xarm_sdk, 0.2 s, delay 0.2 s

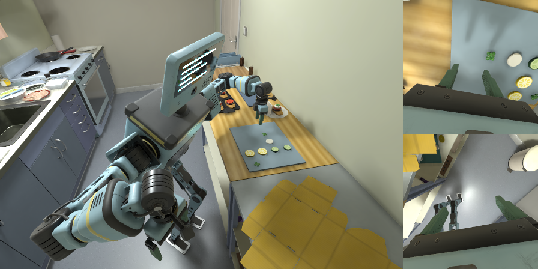R 378 -411 256, 0 0 -100, 0 -100 0, 110. L 349 479 91, -1 0 -100, 59 -80 0, 56. Base. Camera 613 -579 823, -43 65 -62, 86 52 -6
right.set_servo_cartesian([378.3, -411.3, 256.0, 180.0, 0.0, 0.0])
right.set_gripper_position(850)
left.set_servo_cartesian([348.8, 479.1, 90.6, -179.9, 0.3, 36.4])
left.set_gripper_position(434)
base.move(0.0, 0.0, 0.0)

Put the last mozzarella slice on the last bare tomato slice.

right.set_servo_cartesian([378.3, -411.4, 256.0, 180.0, 0.0, 0.0])
left.set_servo_cartesian([425.6, 417.5, 81.9, -180.2, 0.2, 36.4])
